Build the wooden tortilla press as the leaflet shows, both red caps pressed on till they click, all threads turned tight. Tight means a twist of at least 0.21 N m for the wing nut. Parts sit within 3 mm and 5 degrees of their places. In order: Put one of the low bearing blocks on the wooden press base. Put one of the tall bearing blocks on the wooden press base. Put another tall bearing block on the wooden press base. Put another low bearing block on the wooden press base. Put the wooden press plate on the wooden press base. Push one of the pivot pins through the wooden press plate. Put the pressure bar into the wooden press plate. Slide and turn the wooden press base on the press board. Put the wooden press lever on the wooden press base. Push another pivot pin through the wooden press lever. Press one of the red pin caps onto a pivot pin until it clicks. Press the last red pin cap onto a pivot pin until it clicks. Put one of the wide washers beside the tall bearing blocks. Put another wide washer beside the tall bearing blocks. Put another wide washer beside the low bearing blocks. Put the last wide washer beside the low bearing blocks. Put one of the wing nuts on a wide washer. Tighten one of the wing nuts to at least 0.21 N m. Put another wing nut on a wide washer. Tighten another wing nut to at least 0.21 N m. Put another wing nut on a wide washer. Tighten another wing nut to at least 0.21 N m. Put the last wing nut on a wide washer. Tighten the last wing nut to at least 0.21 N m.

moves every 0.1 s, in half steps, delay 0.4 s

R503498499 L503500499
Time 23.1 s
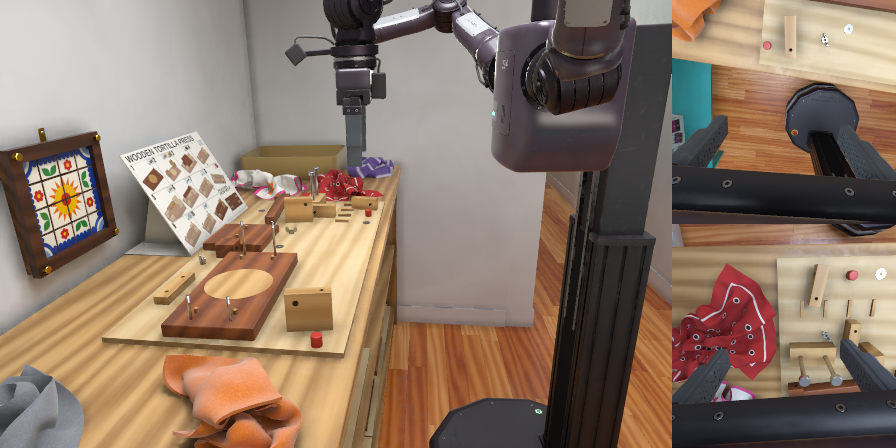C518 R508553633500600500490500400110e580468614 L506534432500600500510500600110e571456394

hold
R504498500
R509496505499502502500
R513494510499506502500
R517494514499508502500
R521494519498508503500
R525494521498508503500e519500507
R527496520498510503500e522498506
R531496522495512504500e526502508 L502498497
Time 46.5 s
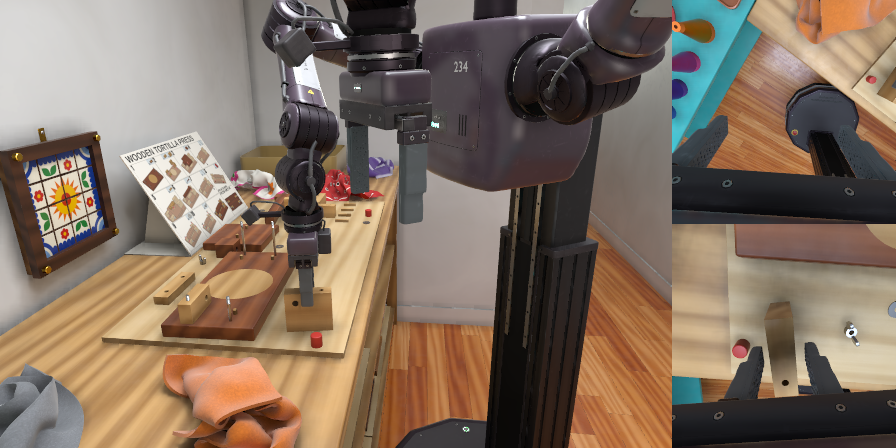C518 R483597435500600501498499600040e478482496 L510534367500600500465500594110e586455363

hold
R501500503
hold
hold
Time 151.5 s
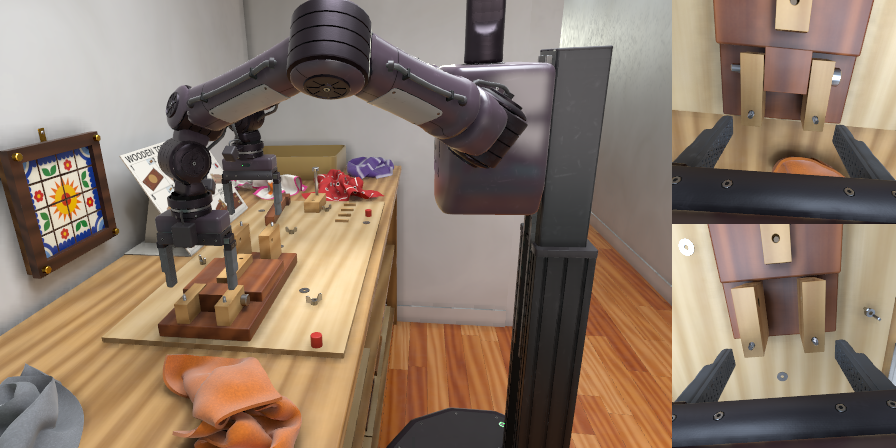C518 R449579506500600500401500515100e508488551 L438588433499600500599501485100e499495395

R504524500 L503526502
R504546500499502502460 L503548502500500500460e482538499
R503536502500502500460 L502536501500500500460e485534498
R502510501500500500460 L502510501500500500460
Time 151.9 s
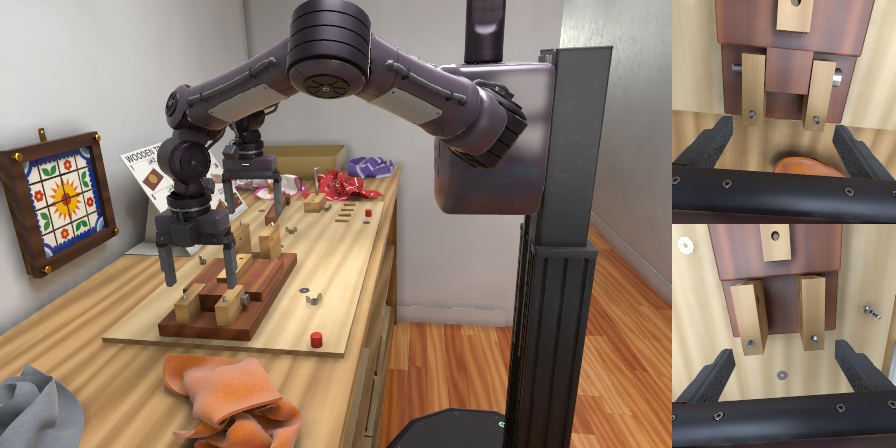C518 R449578507500600500401500515100e509488551 L437587433499600500599501485100e499495395

hold
R505496503499500502460 L506496501500500500460
R502498504500500500460 L503496502500500500460
R502498504500500500490 L503496502500500500490
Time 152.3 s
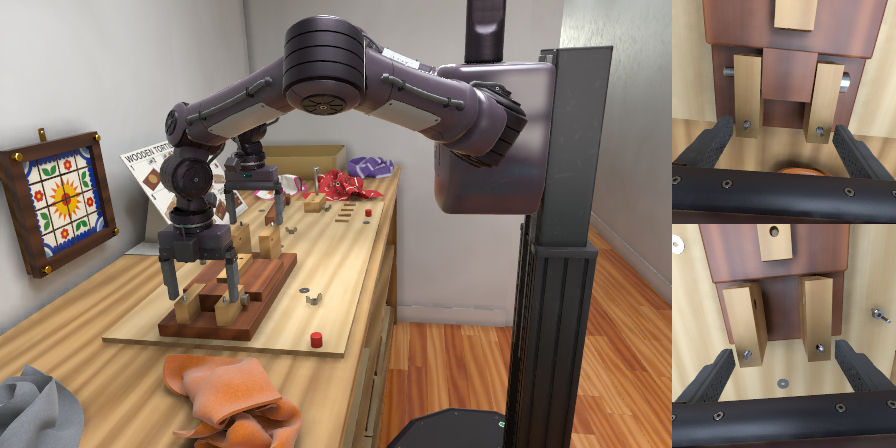C518 R449585507500600500401500516100e507492552 L437594433500600500599500485100e497500394

R502498504500500500490 L503496502500500500490
R502498504500500500490 L503496502500500500490
hold
hold
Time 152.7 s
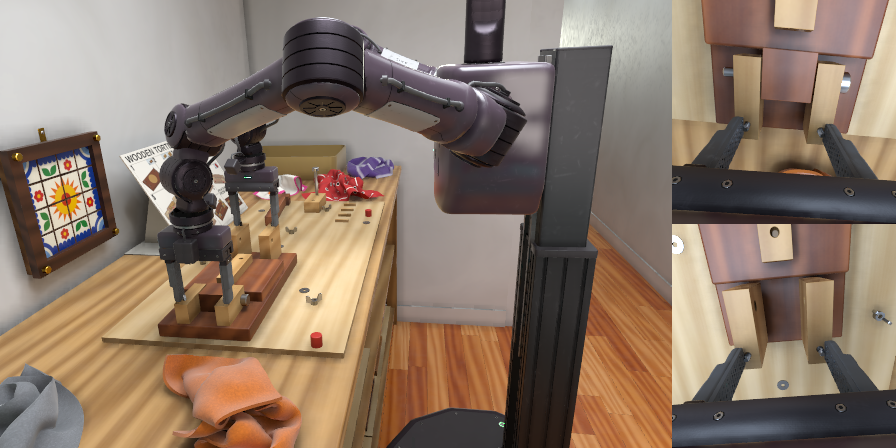C518 R449585507500600500401500515079e507492552 L437595433500600500599500485079e497500394

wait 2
R512498507500506500500 L498496508499506502500
R525496510500512500500 L492496514499512502500
R539496513500520500500 L484496523500522500500
R545498514500526500500 L479496532500526500500
R548498514500528500500 L479496536499528502500
R549498512500528500500 L479496536499528502500
R549498507500528500500 L481496537500528500500e477514540
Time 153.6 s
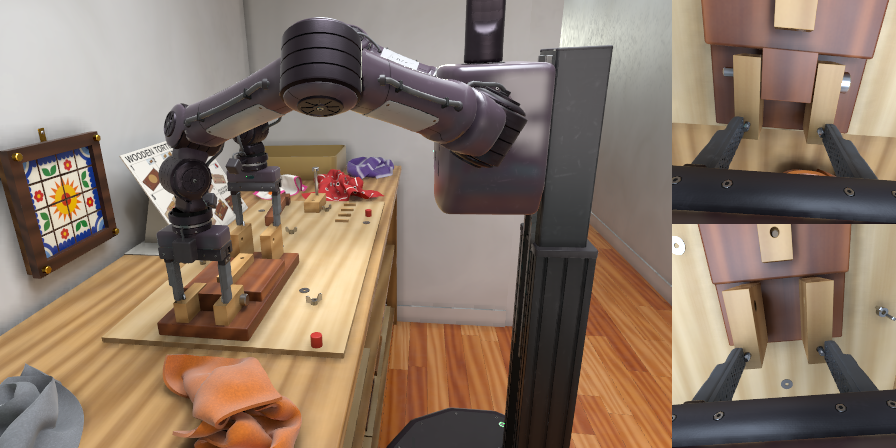C518 R451585507500600500402500519079e507491554 L437595434500600500598500481079e496500396

R549498507498528499500 L482496538500528500500
R548498505498526499500 L483496541500528500500
R546498504499526497500 L484496544500528500500
R546498501499526497500 L486496545500528500500
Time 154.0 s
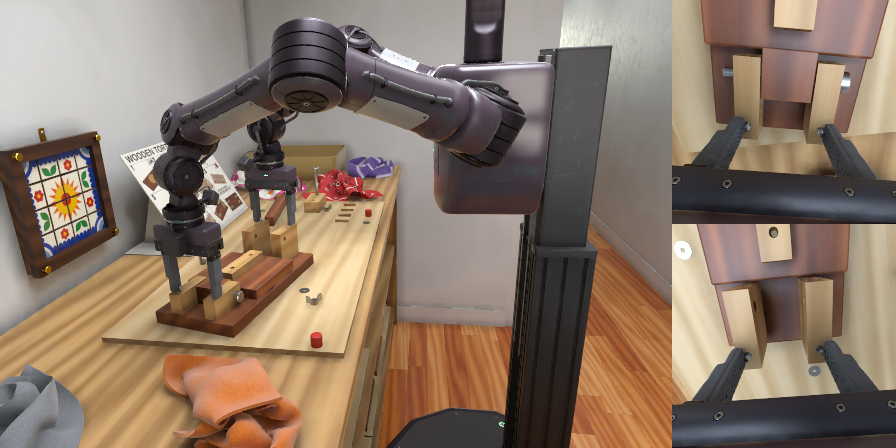C518 R460585510499600500408499539079e509491563 L431595441500600500592500461079e492499404

R546498501499526497500 L487496546499528502500
R545498498499526497500 L489496547499528502500
R543498497498526499500 L490496550502528501500
R542498494498526499500e502502508 L493496552502528501500
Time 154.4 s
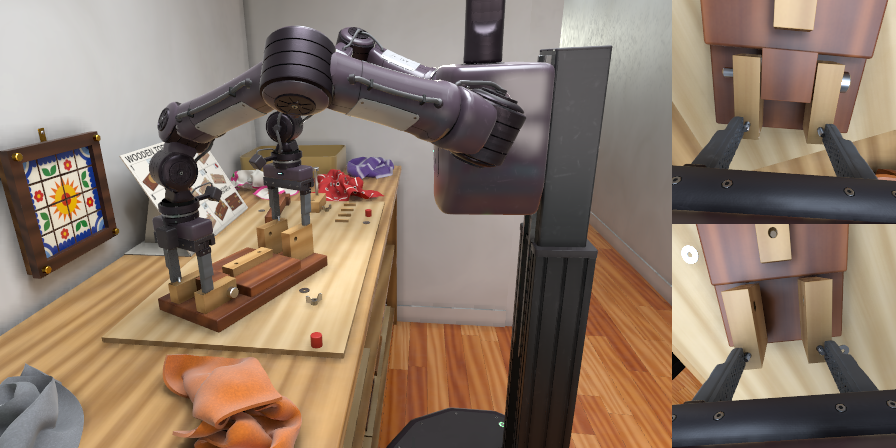C518 R468585511499600500417499556079e511492569 L427595449500600500583500445079e488501412

R542498494499526497500e506490501 L495496553500528500500e488516549
R542498492499526497500e506484497 L498496552500528500500
R540498491498524499500e504492500 L502496552502528501500
R541498489498524499500 L506496554501528503500
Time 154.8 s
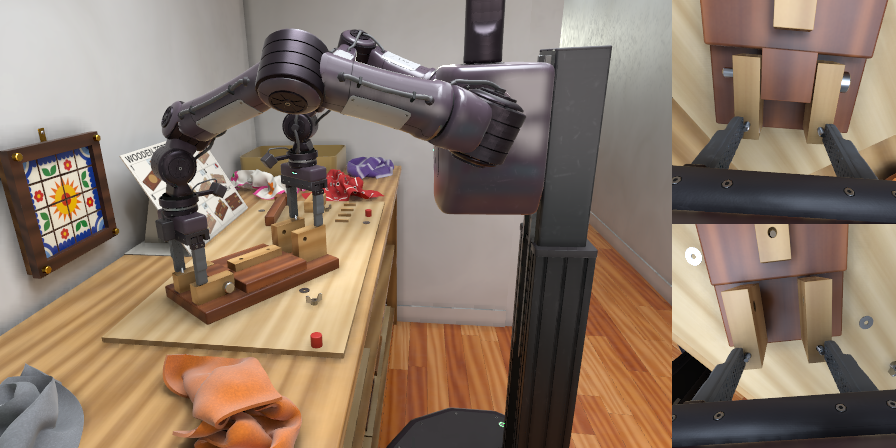C518 R478585510499600500433499574079e512493573 L424595460500600500568500426079e486501422

R544498488498524499500 L509496556499528502500
R545498489498522499500 L518496549500524500500
R545498489498516499500 L525496540500520500500
R531498490498508499500 L521496524500512500500
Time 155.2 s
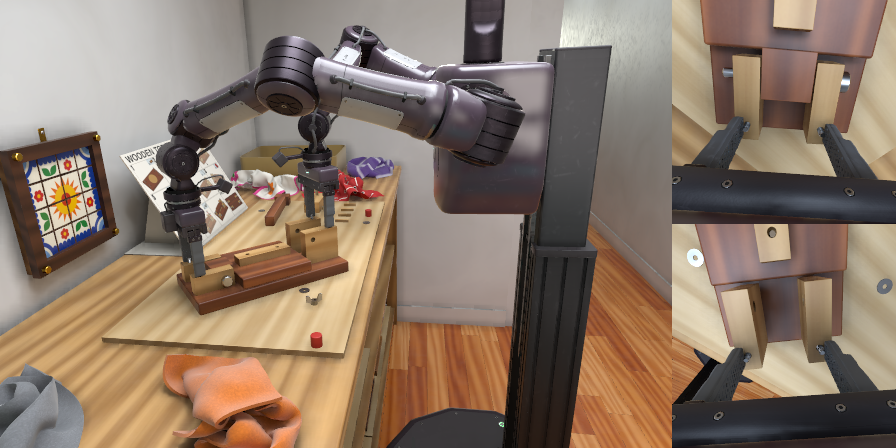C518 R485585509499600500448499586079e513490573 L422594469500600500553500415079e484503431

R515498495
hold
hold
R504498498498496499521 L503496499500500500521
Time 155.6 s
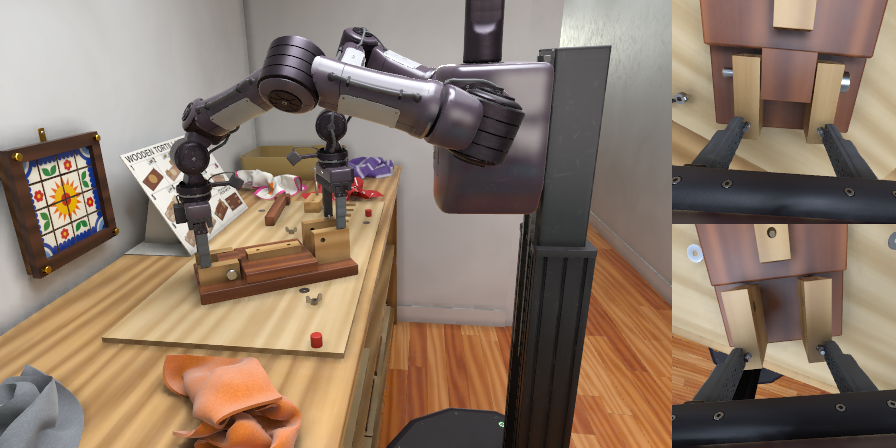C518 R495585507499600500468499595079e513491574 L425594481500600500534500406079e484502437

hold
hold
hold
hold
hold
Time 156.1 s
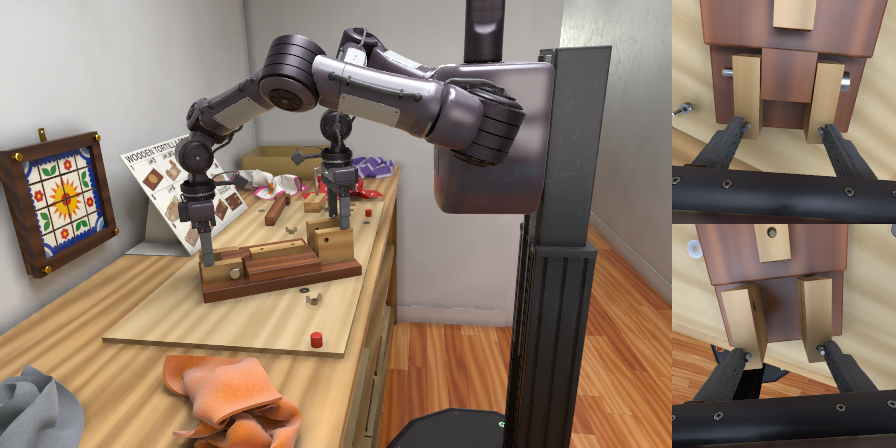C518 R496585506499600500470499595079e513491574 L426594482500600500532500405079e484502438

hold
hold
hold
hold
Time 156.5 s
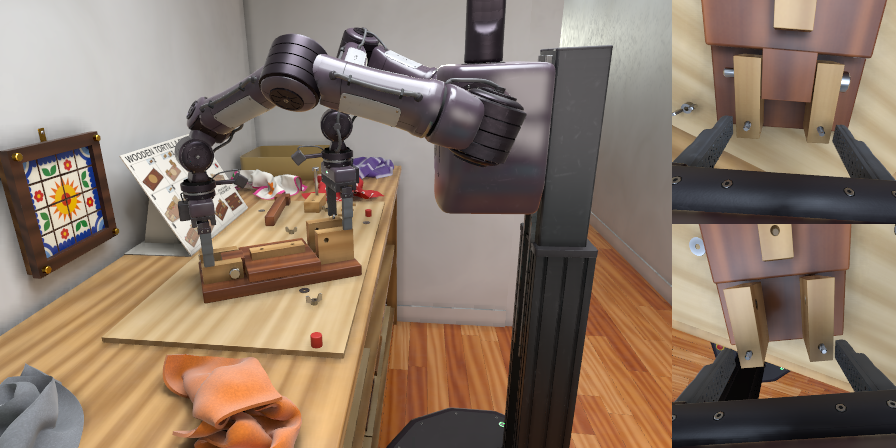C518 R497585506500600500468500595100e513491574 L426594482500600500532500405100e484502438

hold
hold
R502500497 L504498498
hold
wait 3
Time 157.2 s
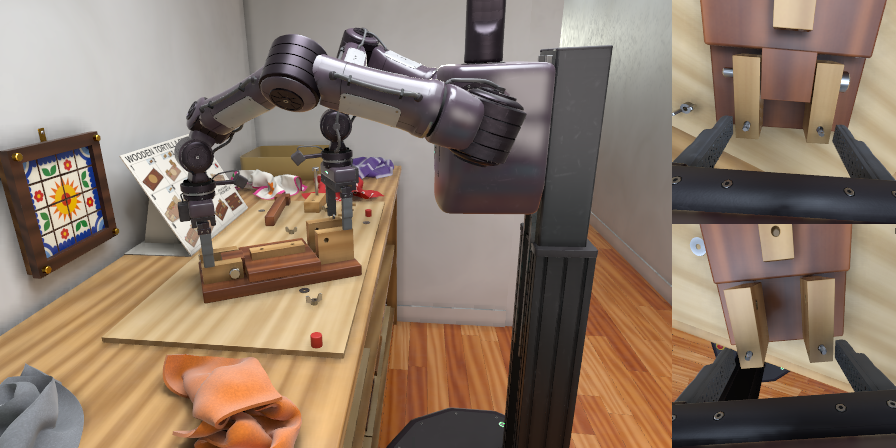C518 R497585506500600500468500595100e513491574 L426594482500600500532500405100e484502438

R502478501 L503480499
R501458498e520466498 L504460498
R503448499e528452495 L509442489
R504452500e523464497 L515434474
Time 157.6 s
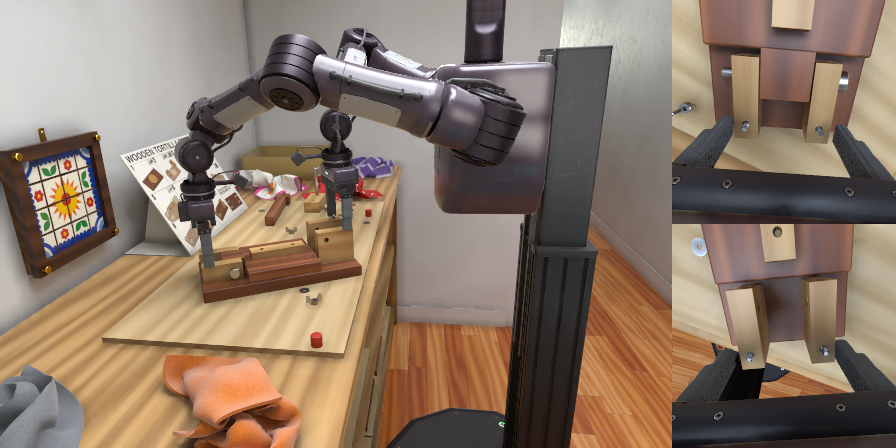C518 R496585506500600500468500595100e513492574 L426594482500600500532500405100e484502438

R503470499e510484499 L523446444
L531466414
L535478400
L538478397
